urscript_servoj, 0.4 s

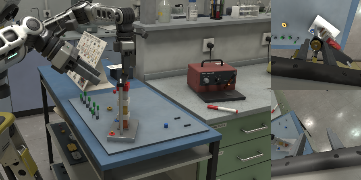R joints 122 73 -94 129 -105 70 51, 459 -243 343, 77 14 -62, 18 -98 0, 55. L joints 116 25 -106 77 -66 90 67, 506 123 256, 0 0 -100, 31 -95 0, 33. Torso joints 433. Base. Camera 627 -1059 607, -6 94 -34, 100 7 0
servoj([2.1262, 1.2698, -1.6327, 2.2576, -1.8269, 1.2232, 0.8950]) # right
rq_move(128) # right
servoj([2.0237, 0.4317, -1.8577, 1.3474, -1.1577, 1.5793, 1.1702]) # left
rq_move(179) # left
set_torso([0.433])
set_base([0.000, 0.000, 0.0000])

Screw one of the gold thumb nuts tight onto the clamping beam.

servoj([2.0317, 0.4293, -1.8739, 1.3495, -1.1463, 1.5685, 1.3558]) # left
rq_move(180) # left
set_base([0.000, 0.000, -0.0002])
